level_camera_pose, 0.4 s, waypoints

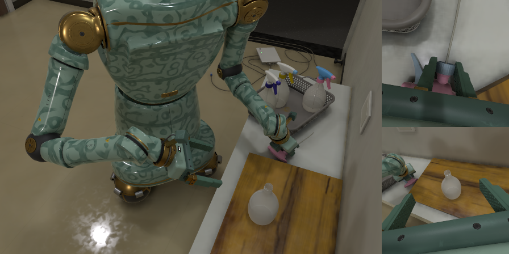R 59 679 569, 88 47 13, 14 0 -99, 110. L 375 954 873, 45 86 25, 54 -4 -84, 29. Camera 959, 1 69 72, 100 -1 0
R515670392588547513514500401110 L594739468545586525554496416029

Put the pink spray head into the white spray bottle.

L593732468545586525554496416021
